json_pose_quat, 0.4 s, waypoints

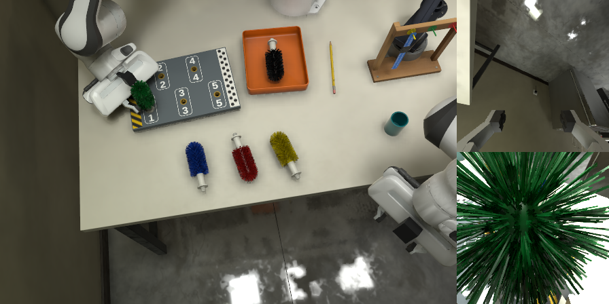R 633 -419 50, 0 85 -53, 100 0 0, 33. L 516 263 170, 40 -9 -91, 10 99 -5, 70. Camera 826 150 1013, -23 -29 -93, -68 73 -6
{"right": {"position": [0.633, -0.419, 0.050], "rotation": [0.344, -0.616, -0.620, -0.343], "gripper": 0.033}, "left": {"position": [0.516, 0.263, 0.170], "rotation": [0.208, 0.041, 0.977, -0.036], "gripper": 0.070}}

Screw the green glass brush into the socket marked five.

{"right": {"position": [0.620, -0.417, 0.051], "rotation": [0.224, -0.775, -0.405, -0.430]}}
